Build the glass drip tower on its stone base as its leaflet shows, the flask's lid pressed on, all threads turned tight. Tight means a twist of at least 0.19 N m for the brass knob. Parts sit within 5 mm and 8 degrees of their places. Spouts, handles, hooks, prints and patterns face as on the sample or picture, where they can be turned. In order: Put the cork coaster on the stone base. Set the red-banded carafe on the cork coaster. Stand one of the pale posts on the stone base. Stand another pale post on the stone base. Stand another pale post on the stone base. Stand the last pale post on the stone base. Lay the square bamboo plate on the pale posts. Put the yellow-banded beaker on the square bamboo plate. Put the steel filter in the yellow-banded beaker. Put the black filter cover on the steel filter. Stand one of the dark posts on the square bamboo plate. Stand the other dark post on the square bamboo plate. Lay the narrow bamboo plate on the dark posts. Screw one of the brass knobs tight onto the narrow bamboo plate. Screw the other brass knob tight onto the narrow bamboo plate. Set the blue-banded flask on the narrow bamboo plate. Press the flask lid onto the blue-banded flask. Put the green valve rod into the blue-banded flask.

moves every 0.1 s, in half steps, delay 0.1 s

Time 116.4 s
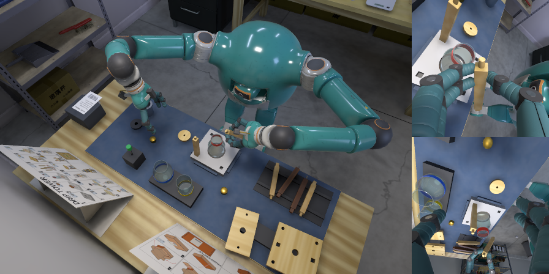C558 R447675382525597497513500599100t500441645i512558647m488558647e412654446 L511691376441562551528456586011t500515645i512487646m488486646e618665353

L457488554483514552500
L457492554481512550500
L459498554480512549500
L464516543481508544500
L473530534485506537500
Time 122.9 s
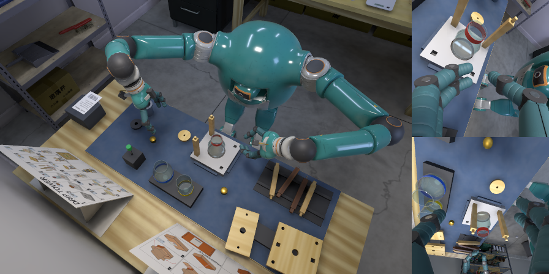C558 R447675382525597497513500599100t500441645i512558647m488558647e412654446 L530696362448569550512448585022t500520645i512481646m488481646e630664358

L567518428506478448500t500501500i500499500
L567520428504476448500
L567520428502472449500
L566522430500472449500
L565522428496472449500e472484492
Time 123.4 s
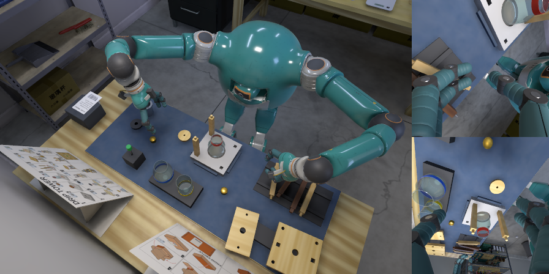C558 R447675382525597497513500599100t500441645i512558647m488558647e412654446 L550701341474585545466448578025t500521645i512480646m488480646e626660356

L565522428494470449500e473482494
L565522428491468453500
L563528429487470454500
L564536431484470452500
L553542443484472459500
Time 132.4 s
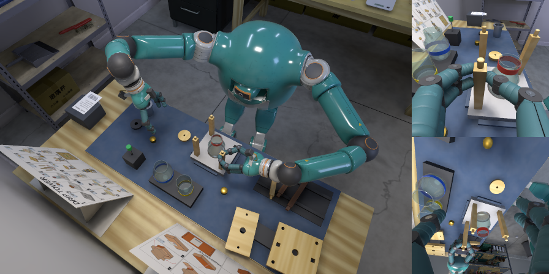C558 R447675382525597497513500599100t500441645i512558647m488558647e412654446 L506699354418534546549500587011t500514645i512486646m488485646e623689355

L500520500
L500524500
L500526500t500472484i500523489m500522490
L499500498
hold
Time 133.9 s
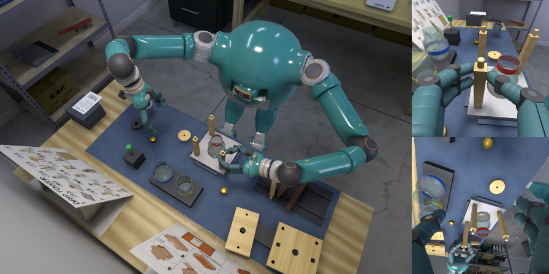C558 R447675382525597497513500599100t500441645i512558647m488558647e412654446 L508697353419535546549498587018t500517645i512483647m488482646e623687355

L541462478516496472500t500505500
L543484476524492456500t500503500i500498500m500498500
L541498476526488450500
L539506477524486450500
L541512476522484451500
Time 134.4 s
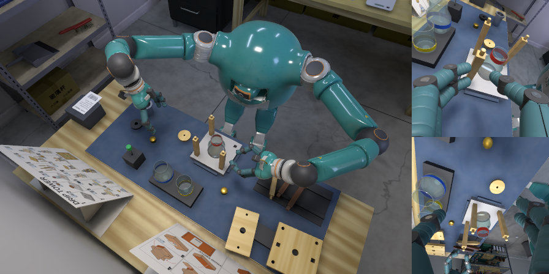C558 R447675382525597497513500599100t500441645i512558647m488558647e412654446 L520693347432555549533464587025t500521645i512479647m488479646e623674354

L539514479519482450500e489458497
L537516479519478448500e487460498
L537516479517476448500e482470495
L537518479513476449500e482472497
L537520479511474450500e480472496
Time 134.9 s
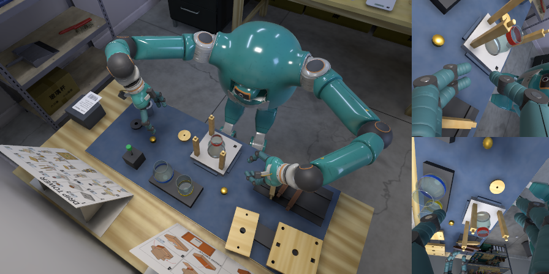C558 R447675382525597497513500599100t500441645i512558647m488558647e412654446 L531699341454575548491443582025t500521645i512479647m488479646e620665353

L536520480509474451500
L536526480507472449500
L535522478503470451500
L536522480501468451500
L534524482497468453500
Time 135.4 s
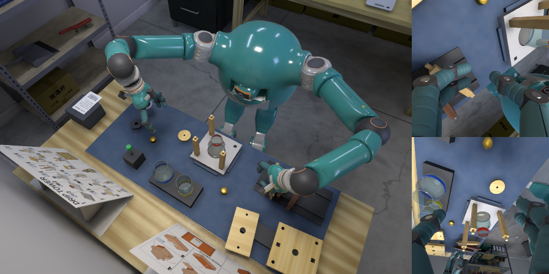C558 R447675382525597497513500599100t500441645i512558647m488558647e412654446 L542705335480588543445454569025t500521645i512479647m488479646e614660353

L534526482495468453500
L532528481493466454500
L528532482492464456500
L523538488488466458500e476490497
L518540492488470462500
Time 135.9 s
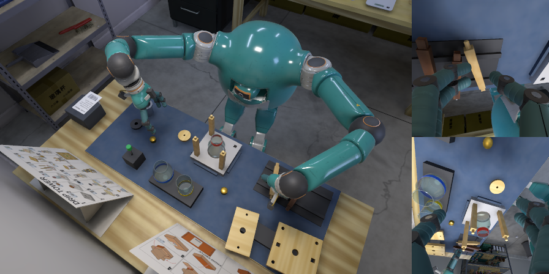C558 R447675382525597497513500599100t500441645i512558647m488558647e412654446 L551714330508594534412490547025t500521645i512479647m488479646e608657352

L509524495491482478500
hold
hold
hold
L497504509500494500500
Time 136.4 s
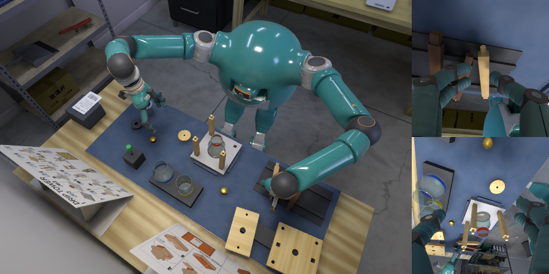C558 R447675382525597497513500599100t500441645i512558647m488558647e412653446 L552717330514594531409501540025t500521645i512479647m488479646e606657352

L496508520502488499500
L497510524503486501500
L497512522501486502500
L498512513
L499512504
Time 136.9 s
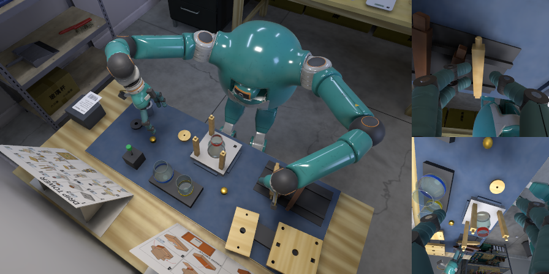C558 R447675382525597497513500599100t500441645i512558647m488558647e412654446 L551719335511594533405500530025t500521645i512479647m488479646e610658352

L504508499
L508504498
L513502496
L512504492
L498508482i500497501
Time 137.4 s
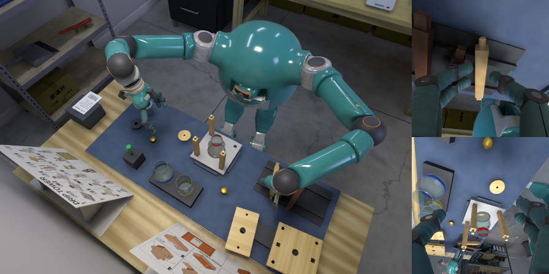C558 R447675382525597497513500599100t500441645i512558647m488558647e412653446 L553720334511594533405500530024t500521645i512482646m488479646e611658352

L487512473
L487512481
L496510493
L500508500
L500508500i500501500
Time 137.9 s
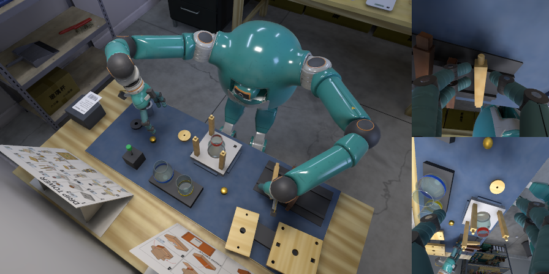C558 R447675382525597497513500599100t500441645i512558647m488558647e412653446 L551723330511594533405500530025t500522645i512479647m488479646e607660351

L500508500500498500500i500501500
L500508500i500501500
Li500499500
Li500499500
hold
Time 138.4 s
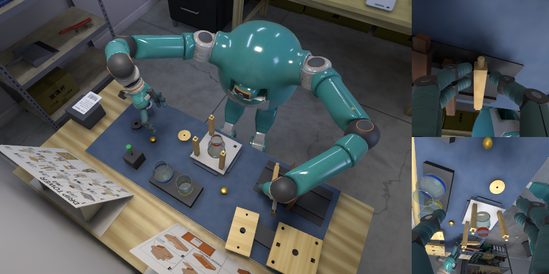C558 R447675382525597497513500599100t500441645i512558647m488558647e412653446 L551724330511594533405500530025t500522645i512481646m488479646e607661351

hold
hold
Lt500496500i500504500m500504500
hold
Lm500504500
Lt500496500i500504500m500504500
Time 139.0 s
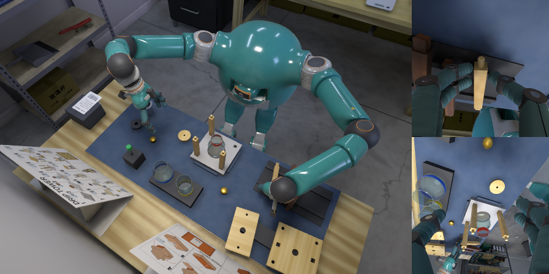C558 R447675382525597497513500599100t500441645i512558647m488558647e412654446 L551724330511594533405500530019t500518645i512484646m488482646e607661351

Lt500496500i500504500m500504500
Lt500501500i500504500m500504500
Lt500499500i500501500m500501500
Lt500488496i500508497m500508497
Lt500476489i500516493m500516493
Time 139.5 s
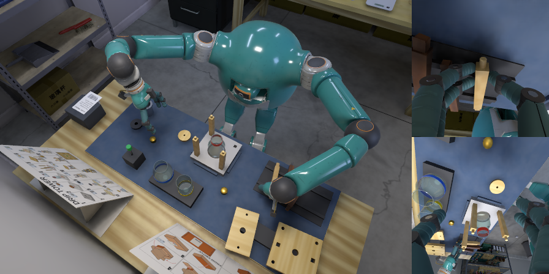C558 R447675382525597497513500599100t500441645i512558647m488558647e412654446 L551724330510594533404500530015t500517645i512486647m488485647e607661351

Lt500469483i500523489m500523489
L500492500t500471483
L500480500i500524488m500524489
L498462501502504506500t500472484
L497446505504512511500i500525488
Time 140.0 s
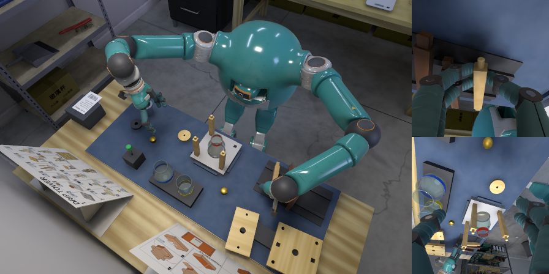C558 R447675382525597497513500599100t500441645i512558647m488558647e412654446 L551720330509594534405498531011t500514644i512486646m488486646e608659351

L494444513507520521500
L488456523511528532500e526486508
L483464531511534539500e530496507
L480468536507536542500e534504508
L480472536505534542500
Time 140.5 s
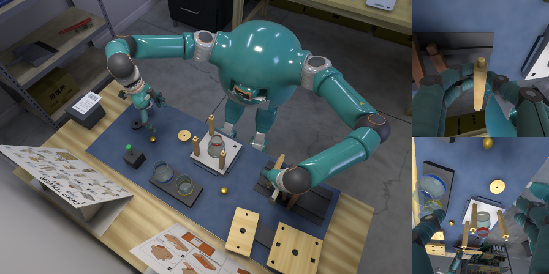C558 R447675382525597497513500599100t500441645i512558647m488558647e412654446 L547708337491591540422468554011t500514644i512486646m488486646e615657353

L480474536504532543500
L479476538502532544500
L477478539500532544500
L477478539498532545500
L477478539496530546500
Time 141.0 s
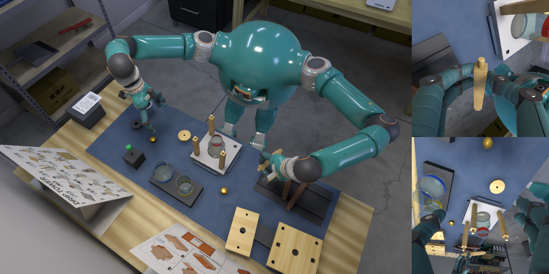C558 R447675382525597497513500599100t500441645i512558647m488558647e412654446 L540701348468582547461443572011t500514644i512486646m488486646e624661356

L478478541494528546500
L478478541492528545500
L477480539490526545500e527510512
L477482539488524546500
L478482541484522547500
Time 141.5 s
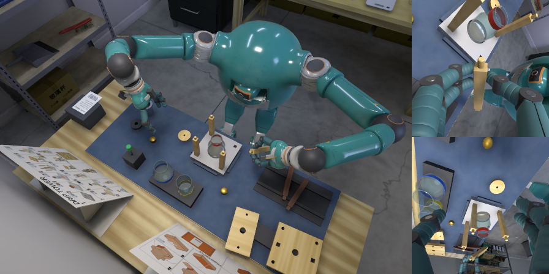C558 R447675382525597497513500599100t500441645i512558647m488558647e412654446 L533695359447568551507443582011t500514644i512486646m488486646e632664359

L476482542482522548500
L476484542482520548500
L476484542482518548500
L476486542479516547500
L474492542478514547500
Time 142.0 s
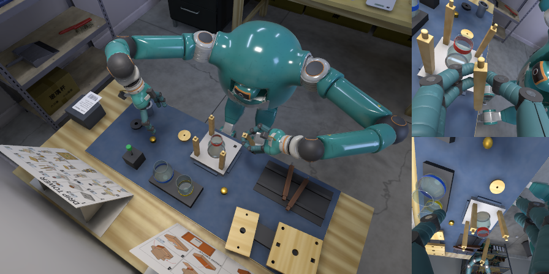C558 R447675382525597497513500599100t500441645i512558647m488558647e412654446 L526690371430549552543471586011t500514644i512486646m488486646e638671361

L477504539477510545500e516528510
L481520532480508540500t500473485m500525488
L490522520484506528500
L496512508
hold
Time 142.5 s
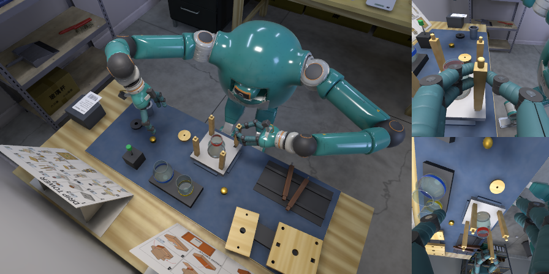C558 R447675382525597497513500599100t500441645i512558647m488558647e412653446 L522693378421534550553500585011t500514644i512486646m488486646e641678363

L500500500500500500500
hold
L500502500500496500500
L498504501501490502500
L499504503501490502500
L501506502
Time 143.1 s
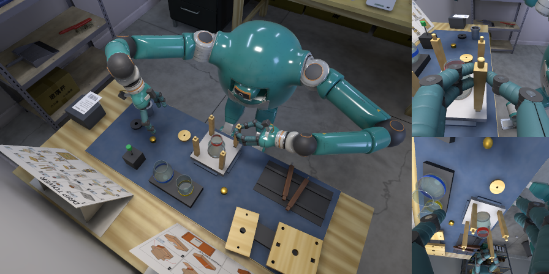C558 R447675382525597497513500599100t500441645i512558647m488558647e412653446 L521693378418533547549500587011t500514644i512486646m488486646e643678364

hold
hold
hold
L498502501
L498506501
L500510500
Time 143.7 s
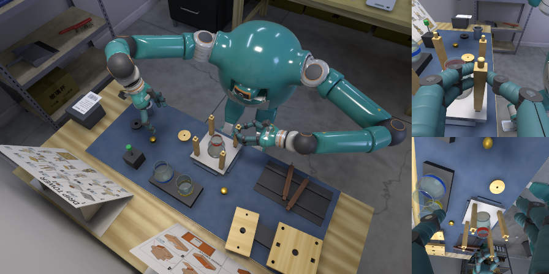C558 R447675382525597497513500599100t500441645i512558647m488558647e412653446 L521694378418533546549500587011t500514644i512486646m488486646e643678364

L500512500
hold
hold
hold
L502504499
L502508499
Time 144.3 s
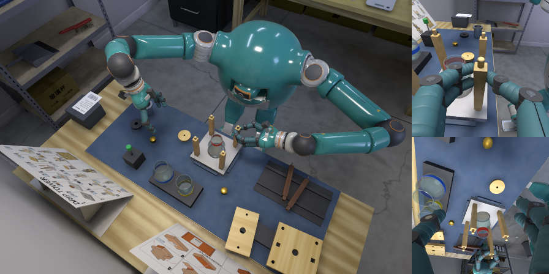C558 R447675382525597497513500599100t500441645i512558647m488558647e412653446 L521696378418533546549500587011t500514644i512486646m488486646e643679365

L500512500
L500514500
L500516500
L500516500
L500516500
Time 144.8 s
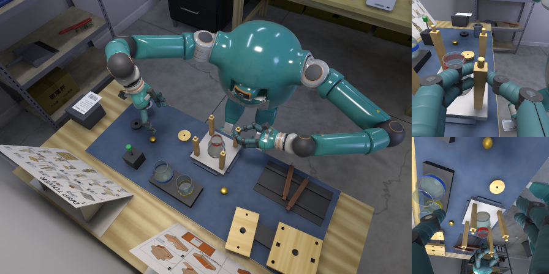C558 R447675382525597497513500599100t500441645i512558647m488558647e412653446 L521698378417533546549500587011t500514644i512486646m488486646e643681365

L500516500
L500518500
L500522500
L500500500500500500500t500472484i500524489m500524489
L502500499
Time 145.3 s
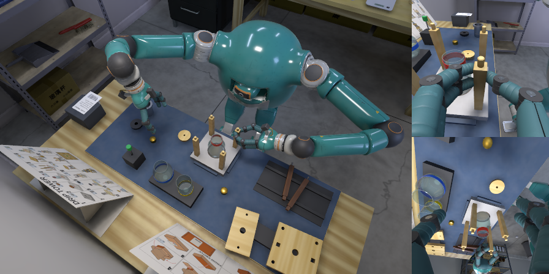C558 R447675382525597497513500599100t500441645i512558647m488558647e412654446 L521699378417532545548501588011t500514644i512486646m488486646e643682365

L500502500499500498500
L500502500
hold
hold
L500500500
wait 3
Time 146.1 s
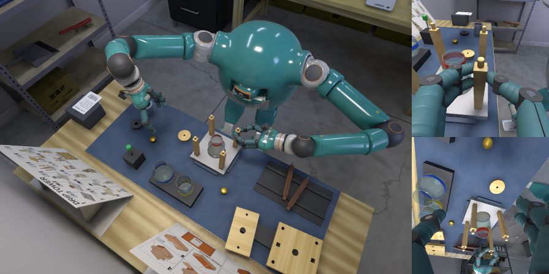C558 R447675382525597497513500599100t500441645i512558647m488558647e412653446 L521699378417533545548501588013t500515644i512485647m488485646e643681365

Lt500477488i500520491m500519491
Lt500491496i500508497m500508497
Lt500501500i500499500m500499500
Lt500502500i500498500m500498500
Lt500503500i500497500m500497500
Lt500503500i500496500m500496500
Lt500506500i500495500m500495500
Lt500504501
Lt500503501
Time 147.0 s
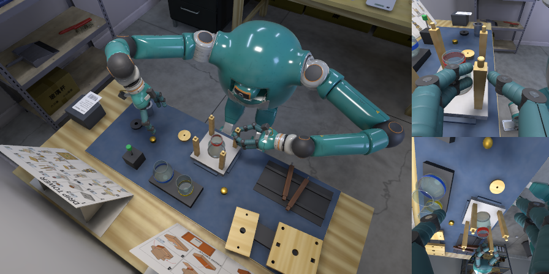C558 R447675382525597497513500599100t500441645i512558647m488558647e412653446 L521699378417533545548501588023t500520645i512480647m488480647e643681365

Lm500499500
L501498497t500501500
L519476487503498495500
L539454470506496487500t500503500i500497500m500497500
L546460447511492475500t500511500i500489500m500489500
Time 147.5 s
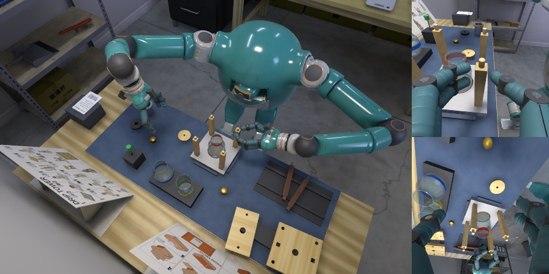C558 R447675382525597497513500599100t500441645i512558647m488558647e412653446 L525694375418536545547497588028t500523645i512478647m488478647e646677367

L545480424517486461500t500519500i500481500m500481500
L538498412519480454500t500521500i500479500m500479500
L535506407516478453500
L533512409514476453500
L532516410515474455500e470478478
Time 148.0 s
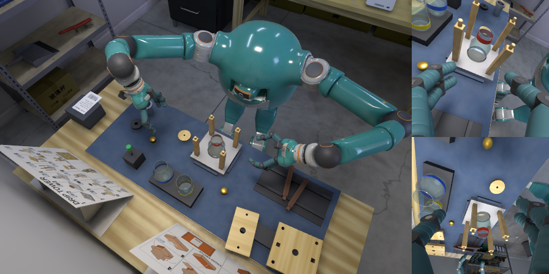C558 R447675382525597497513500599100t500441645i512558647m488558647e412653446 L537694352431561538523468592073t500545646i512456647m488456647e642668364

L532518410513470456500
L532518410511468456500
L532518410507468458500
L529518408505466458500
L529518408504464461500
